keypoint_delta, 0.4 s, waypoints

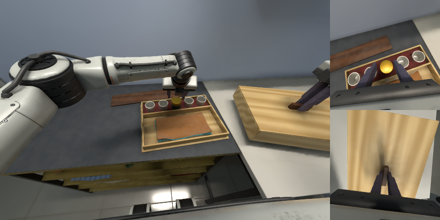R 576 335 325, 0 100 0, -17 0 -99, 17. L 58 374 440, 1 87 50, 100 0 -4, 62. Base. Camera 472, 0 74 67, 100 0 0

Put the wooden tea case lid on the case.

R449460500501500492503500508 L430470480500500500500500500 B500500500
